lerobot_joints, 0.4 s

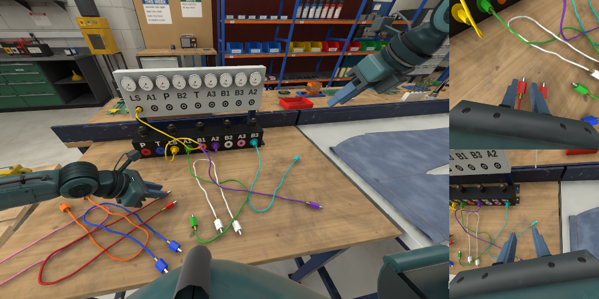R joints 116 78 -83 107 96 -89 16, 459 -372 301, 51 13 -85, 25 -97 1, 32. L joints 99 63 -119 123 79 -32 6, 434 152 38, 34 -53 -78, -84 -54 1, 26. Torso joints 333. Base. Camera 114 -12 452, 77 -11 -63, -15 -99 0
{"right_j1.pos": 115.6, "right_j2.pos": 77.7, "right_j3.pos": -82.7, "right_j4.pos": 107.0, "right_j5.pos": 95.8, "right_j6.pos": -88.6, "right_j7.pos": 16.5, "right_grip.pos": 29, "left_j1.pos": 99.0, "left_j2.pos": 62.8, "left_j3.pos": -118.8, "left_j4.pos": 122.7, "left_j5.pos": 78.7, "left_j6.pos": -31.5, "left_j7.pos": 5.5, "left_grip.pos": 24, "t1.pos": 333.3, "forward.pos": 0.0, "left.pos": 0.0, "turn_left.pos": 0.0}

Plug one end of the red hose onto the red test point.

{"right_j1.pos": 115.6, "right_j2.pos": 77.7, "right_j3.pos": -82.7, "right_j4.pos": 107.0, "right_j5.pos": 95.8, "right_j6.pos": -88.6, "right_j7.pos": 16.5, "right_grip.pos": 29, "left_j1.pos": 95.5, "left_j2.pos": 61.8, "left_j3.pos": -119.5, "left_j4.pos": 120.8, "left_j5.pos": 75.3, "left_j6.pos": -28.9, "left_j7.pos": 6.2, "left_grip.pos": 24, "t1.pos": 333.4, "forward.pos": 0.0, "left.pos": 0.0, "turn_left.pos": 0.0}
